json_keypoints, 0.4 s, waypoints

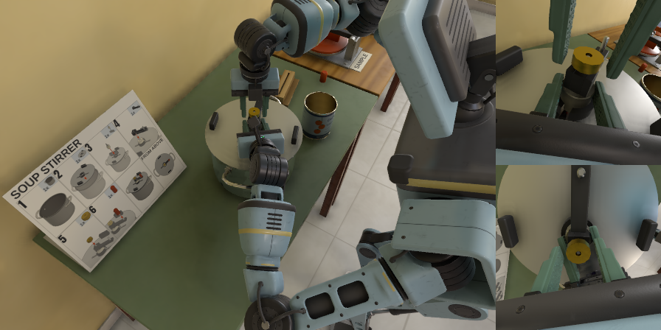R 535 34 244, -1 1 -100, -88 -48 0, 42. L 534 36 198, 55 -78 -30, -82 -57 0, 39. Base. Camera 254 633 906, 27 -53 -80, -89 -45 0
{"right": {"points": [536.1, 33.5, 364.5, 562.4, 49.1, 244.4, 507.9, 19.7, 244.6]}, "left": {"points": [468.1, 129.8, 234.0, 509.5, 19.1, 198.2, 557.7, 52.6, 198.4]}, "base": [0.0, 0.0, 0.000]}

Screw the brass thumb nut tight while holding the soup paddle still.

{"right": {"points": [536.5, 32.9, 363.6, 540.9, 64.2, 243.8, 530.1, 3.3, 243.5]}, "left": {"points": [468.2, 129.8, 233.9, 513.8, 21.9, 198.2, 553.7, 49.7, 198.3]}}
